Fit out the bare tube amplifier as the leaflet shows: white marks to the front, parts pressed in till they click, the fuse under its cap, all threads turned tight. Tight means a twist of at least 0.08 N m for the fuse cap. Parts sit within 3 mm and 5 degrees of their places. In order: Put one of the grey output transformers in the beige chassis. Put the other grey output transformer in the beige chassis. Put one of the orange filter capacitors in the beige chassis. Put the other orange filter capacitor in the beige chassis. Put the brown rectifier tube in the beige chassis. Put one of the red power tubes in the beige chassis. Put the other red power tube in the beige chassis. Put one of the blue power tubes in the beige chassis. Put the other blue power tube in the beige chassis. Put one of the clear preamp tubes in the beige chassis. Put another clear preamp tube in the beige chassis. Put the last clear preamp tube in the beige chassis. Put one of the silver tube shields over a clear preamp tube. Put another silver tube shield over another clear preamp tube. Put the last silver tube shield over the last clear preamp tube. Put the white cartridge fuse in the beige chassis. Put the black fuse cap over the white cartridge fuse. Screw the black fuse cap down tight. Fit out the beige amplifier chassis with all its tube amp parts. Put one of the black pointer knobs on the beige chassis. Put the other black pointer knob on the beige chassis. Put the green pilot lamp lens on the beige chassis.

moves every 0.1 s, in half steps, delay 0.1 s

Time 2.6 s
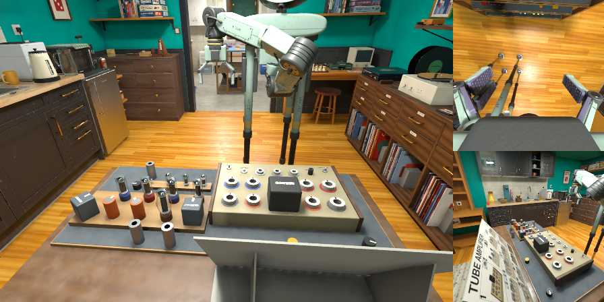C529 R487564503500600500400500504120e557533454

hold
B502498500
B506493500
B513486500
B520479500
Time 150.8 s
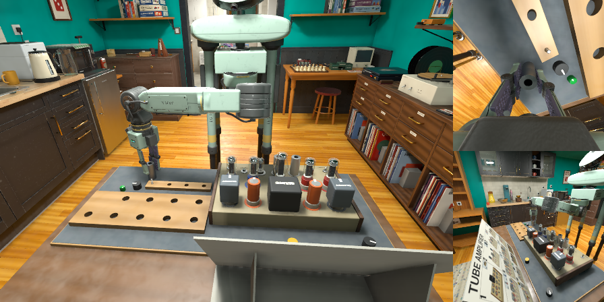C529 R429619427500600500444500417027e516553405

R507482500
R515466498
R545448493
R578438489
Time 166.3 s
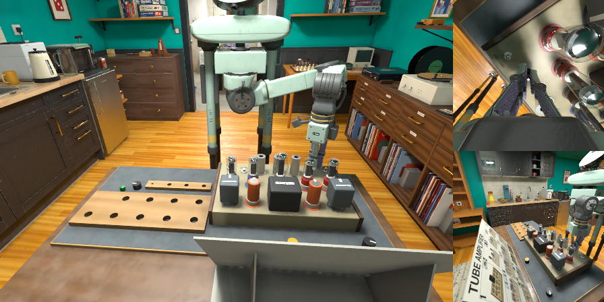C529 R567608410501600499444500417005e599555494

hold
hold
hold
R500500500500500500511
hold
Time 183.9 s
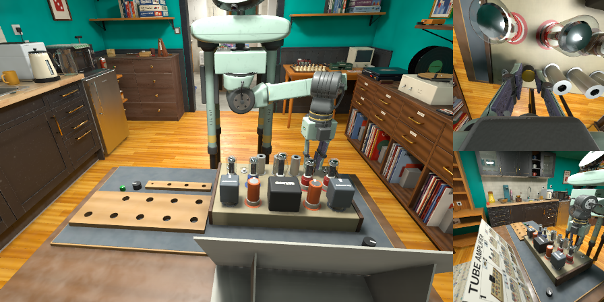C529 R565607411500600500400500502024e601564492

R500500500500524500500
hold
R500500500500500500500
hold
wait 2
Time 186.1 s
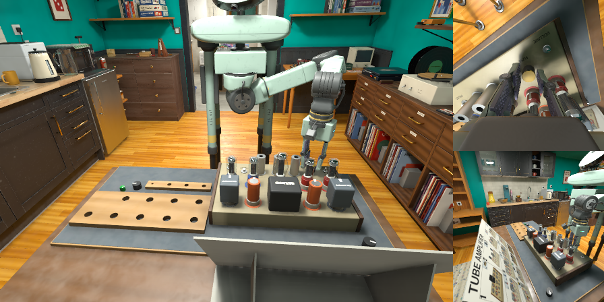C529 R565606411500600500587500451031e596546496

R500500500499392498500e498496501
R500500500500392500500e500500500
R500500500500392500500e498494501
R500500500500392500500e502504499
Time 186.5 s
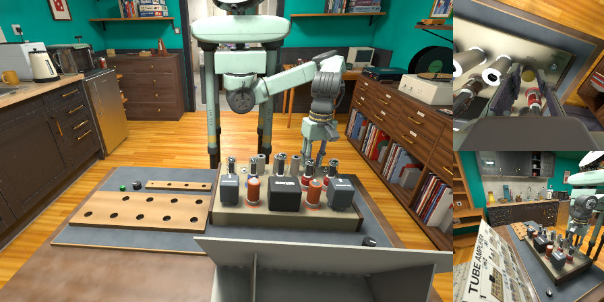C529 R565607411500600500595500530031e596546496

R500500500500394500500e500500500
R500500500500392500500e502506499
R500500500500390500500e500500500
R500500500500400500500e498496501
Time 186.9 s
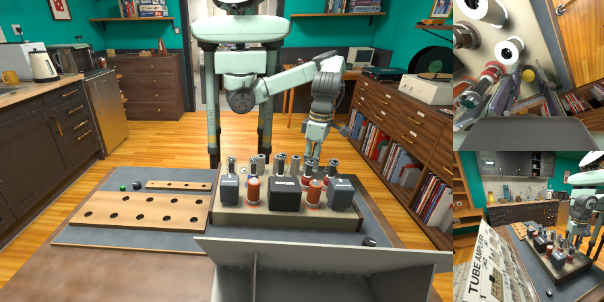C529 R565606411500600500545500589031e596547496

R500500500500438500500
R500500500500478500500
hold
R500500500500500500469
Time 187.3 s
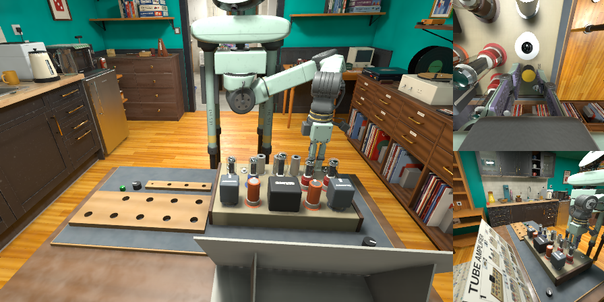C529 R565606411500600500508500600031e596546496

hold
hold
hold
hold
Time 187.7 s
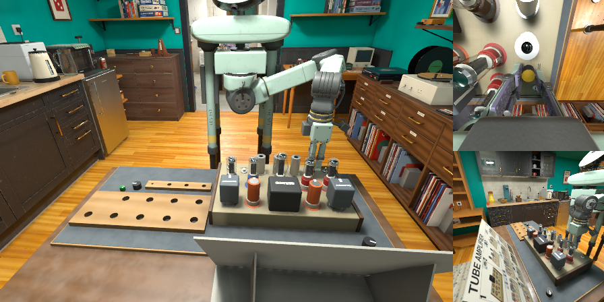C529 R565606411500600500508500600025e596546496

hold
hold
hold
hold
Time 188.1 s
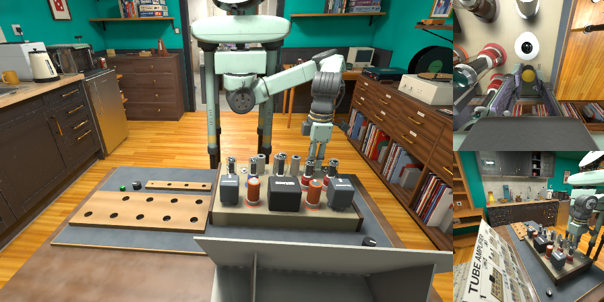C529 R565606411500600500508500600024e596546496

hold
R500500500500546500500e510524496
R500500500500590500500
R500500500500606500500
R500500500500608500500
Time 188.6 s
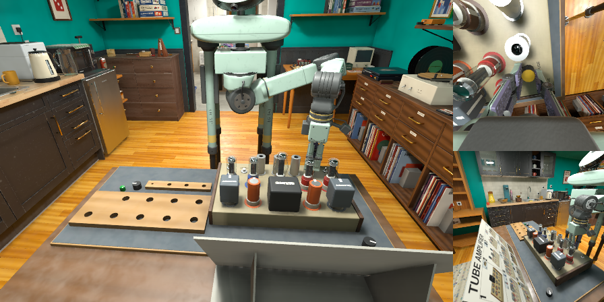C529 R565606411500600500539500592024e597550495

R500500500500608500500
R500500500500608500500
R500500500500608500500
R500500500500608500500e502508499
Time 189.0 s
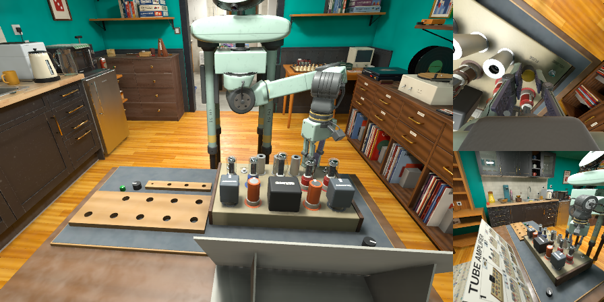C529 R565607411500600500594500534024e599558494

R500500500500608500500
R500500500500610500500e501506497
R500500500500608500500e497490499
R500500500500608500500
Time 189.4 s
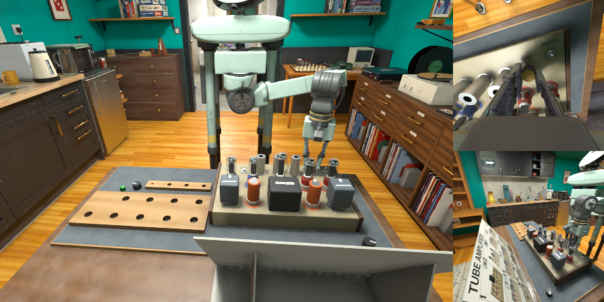C529 R565607411500600500590500456024e600560493

R500500500500610500500e502508499
R500500500500608500500e498494501
R500500500500610500500
R500500500500608500500e500498500
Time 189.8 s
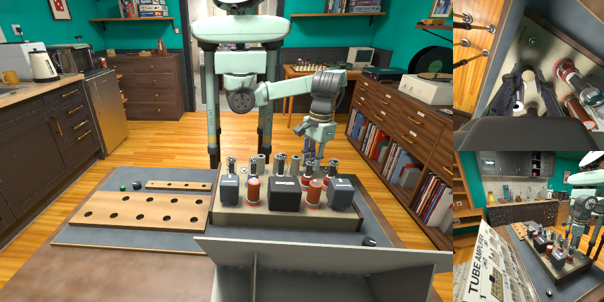C529 R565607411500600500530500405024e600560493

R500500500500606500500e498492501
R500500500500608500500
R502500499500610500500e498494501
R502500499500608500500e499488506
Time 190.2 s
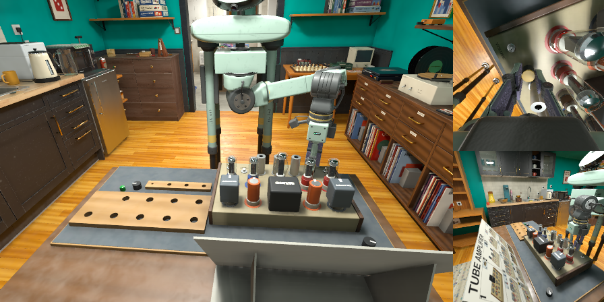C529 R565607411500600500452500412024e600561493

R502500499500608500500
R502500499500610500500
R502500499500606500500
R502500499500602500510
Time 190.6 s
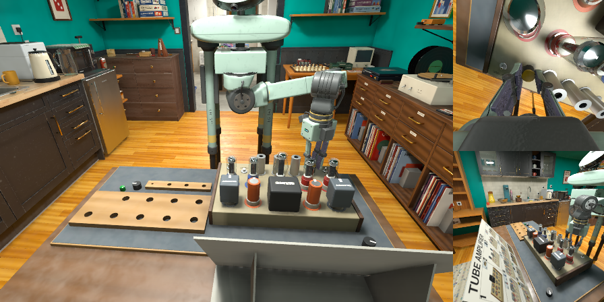C529 R565607411500600500404500474024e600562492

R502500499500564500507
R500500500500524500500
hold
hold
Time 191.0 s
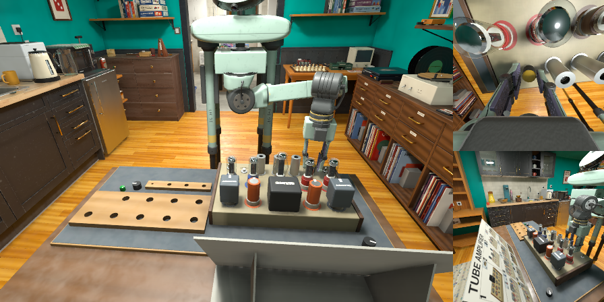C529 R565607411500600500403500522031e601567491

hold
R500500500500454500500e497474511
R500500500500408500500e489434516
R500500500500392500500
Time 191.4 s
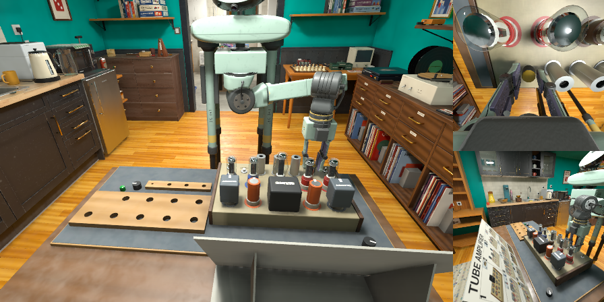C529 R565607411500600500400500499031e601564492

R500500500500388500500e490450514
R500500500498390501500
R500498500500388500500e494476509
R500498500500388500500
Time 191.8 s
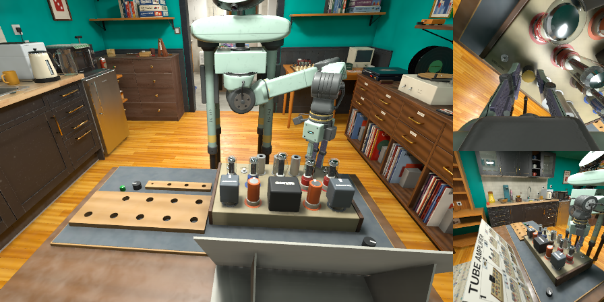C529 R565607411500600500432500426031e598552494

R500500500500388500500
R500500500500388500500e491468508
R500500500498390501500e493480504
R500500500500390500500e501502502
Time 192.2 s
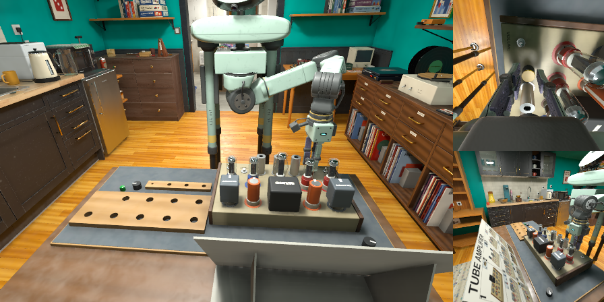C529 R565607411500600500509500400031e596546495

R501500502500390500500e499500503
R500500500500390500500e503508501
R500500500500388500500e500502500
R500500500500388500500e501504497
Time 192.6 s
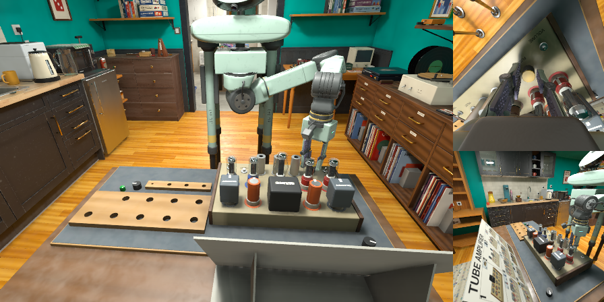C529 R565607411500600500579500439031e596546496

R500500500500388500500e500498500
R500500500500388500500e502504499
R500500500500388500500e500502500
R500500500500388500500e497494499
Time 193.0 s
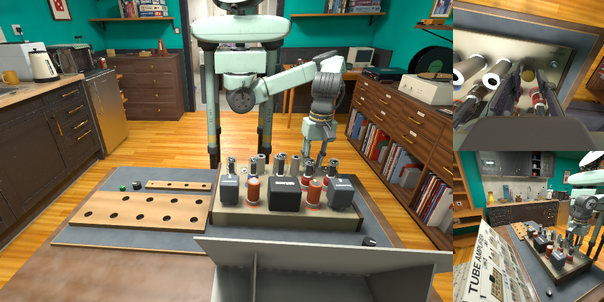C529 R565607411500600500599500517031e596547496

R500500500500388500500e500500500
R500500500500390500500e500500500
R500500500500390500500e502506499
R500500500502390499500e499496498
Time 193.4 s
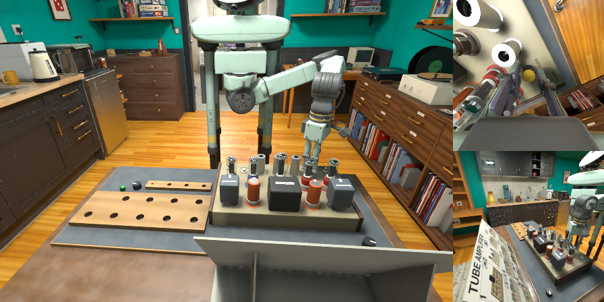C529 R565607411500600500554500584031e596546496

R500500500500388500500e501504497
R500500500500388500500e498494501
R500500500500396500500e497492502
R500500500500436500500
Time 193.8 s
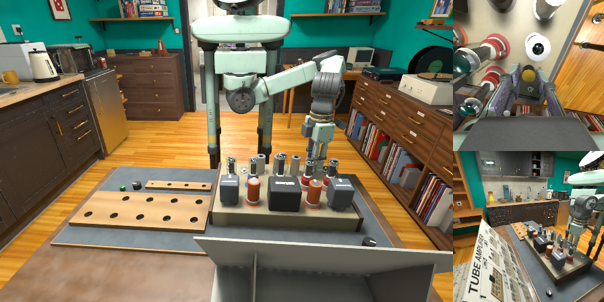C529 R565607411500600500474500597031e596546496

hold
hold
R500500500500500500469
hold
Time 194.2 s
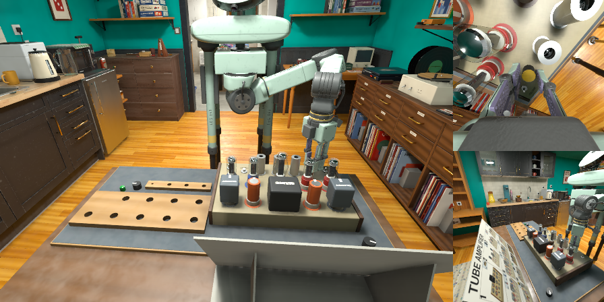C529 R565607411500600500457500590031e596545496

hold
hold
hold
hold
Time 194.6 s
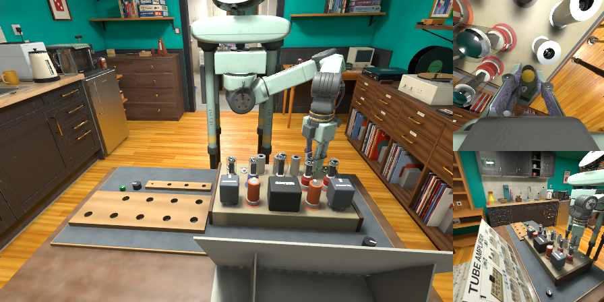C529 R565607411500600500456500590024e596545496

hold
hold
hold
hold
R502500499500546500500e510524496
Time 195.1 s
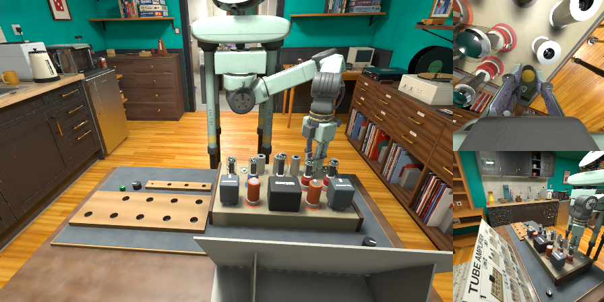C529 R565607411500600500456500590024e596545496

R502500499500592500500
R500500500500608500500
R499500498500610500500
R499500498500610500500
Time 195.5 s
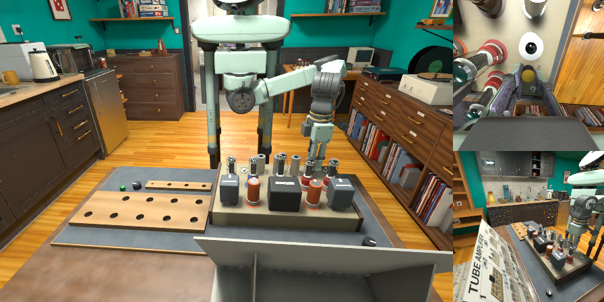C529 R565607411500600500508500600024e598551495

R500500500500610500500
R500500500500612500500
R500500500500610500500e502512496
R500500500500612500500e501506497
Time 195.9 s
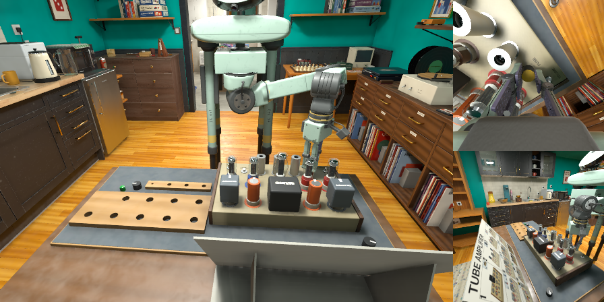C529 R565607411500600500578500562024e600559493

R500500500500610500500
R500500500500612500500e499500498
R500500500500608500500e498492501
R500500500500610500500e500500500
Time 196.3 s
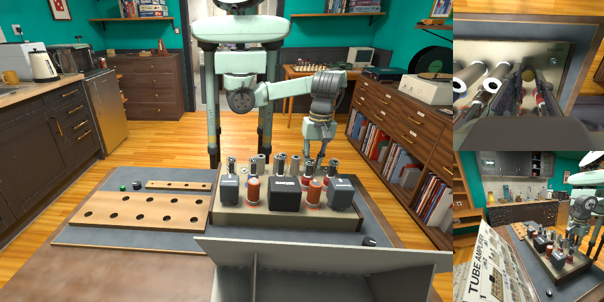C529 R565607411500600500599500484024e600560493

R500500500501612502500e499494503
R500500500500612500500
R500500500500610500500e499498498
R500500500500608500500e498494501
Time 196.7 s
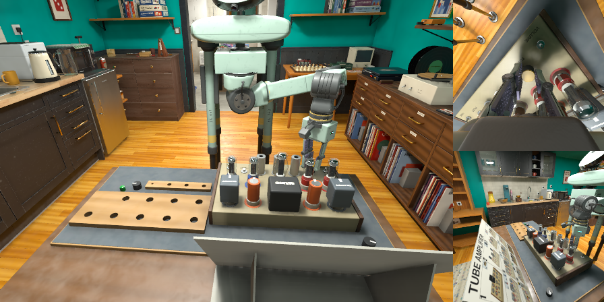C529 R565607411500600500555500417024e600560493

R500500500500608500500
R500500500502612499500e502504499
R500500500500612500500e499494503
R500500500500610500500
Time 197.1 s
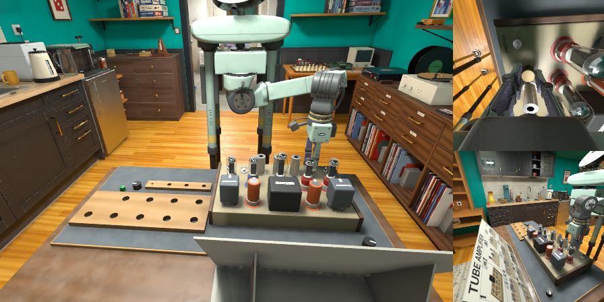C529 R565607411500600500477500403024e600560493

R500500500500610500500e499494503
R500500500500610500500e498492501
R500500500500602500500
R502500499500566500500
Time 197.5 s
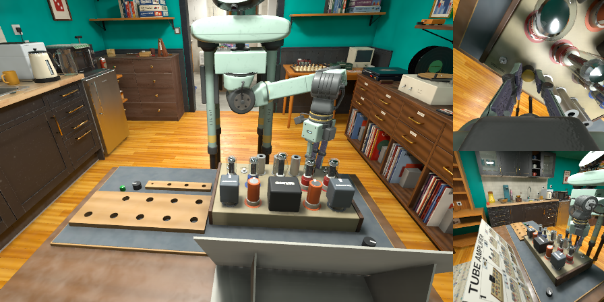C529 R565607411500600500413500450024e600560493

hold
R502500499500504500500
hold
hold
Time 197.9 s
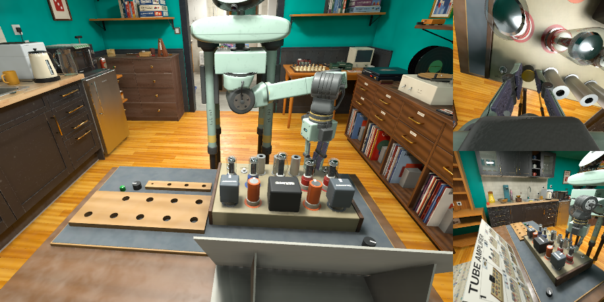C529 R565607411500600500403500478024e600562492

R500500500499532498500
R502500499499562498500
R502500499500546500500
R502500499500516500500
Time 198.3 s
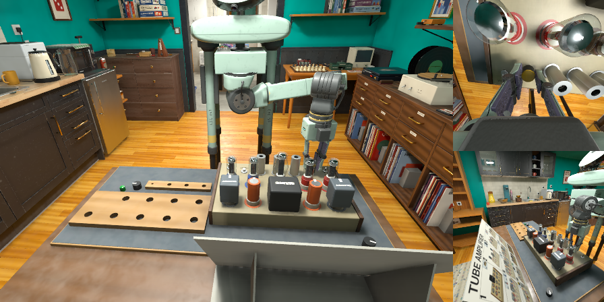C529 R565607411500600500400500500024e601564492

hold
hold
R502500499500500500510
R502500499500500500507
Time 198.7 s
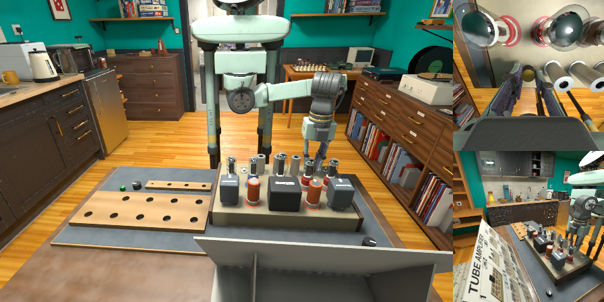C529 R565607411500600500400500507024e601565492

hold
hold
R498488501
R500470500
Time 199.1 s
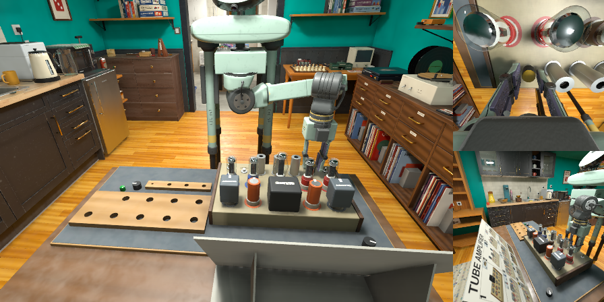C529 R565607411500600500400500508031e601565492

R500446500e492448505
R500422500e483420506
R503414486500498500500e482428490
R511426465500494500500
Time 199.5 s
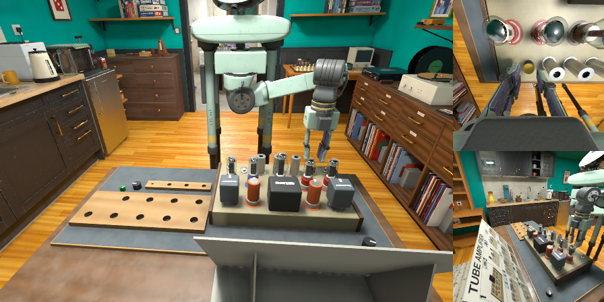C529 R565596411500600500400500507031e599555492

R521448435500488500503
R530466405500480500500
R534486389500474500505
R537504382499470498500
